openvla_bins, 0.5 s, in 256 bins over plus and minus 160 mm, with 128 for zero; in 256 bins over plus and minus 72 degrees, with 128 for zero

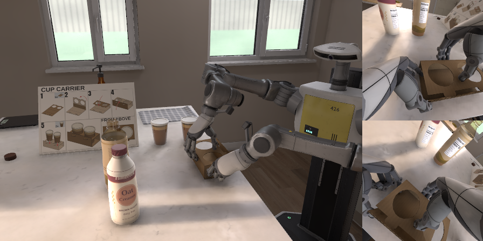R 92 121 1031, 26 86 44, -89 39 -24, 69, tips 12 9 134, 24 94 135, 6 94 136, -11 94 131. L 146 182 976, -1 46 89, 91 -36 20, 50, tips 11 -3 133, 20 -93 136, 7 -47 79, -11 -44 70. Base. Camera 540, -1 -94 -35

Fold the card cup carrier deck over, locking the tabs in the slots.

129 129 128 126 126 133 167 128 128 128 129 128 128 128 128 128 128 128 128 128 128 127 128 130 126 112 128 128 128 128 128 128 128 128 128 128 128 128 128 128 128
